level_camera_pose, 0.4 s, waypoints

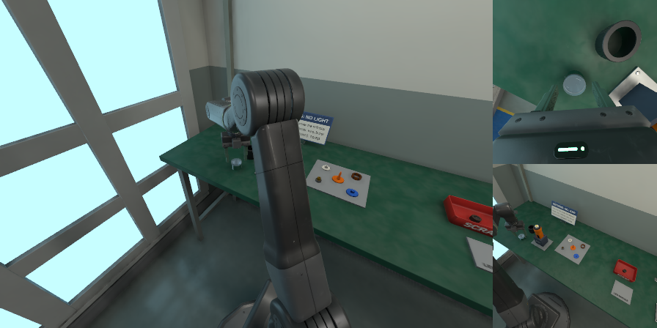R -42 463 654, 0 100 0, 99 0 15, 66. Base. Camera 512, 0 60 80, 100 0 0
R489616413500600500599500515066 B500500500

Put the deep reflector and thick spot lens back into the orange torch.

R489624413
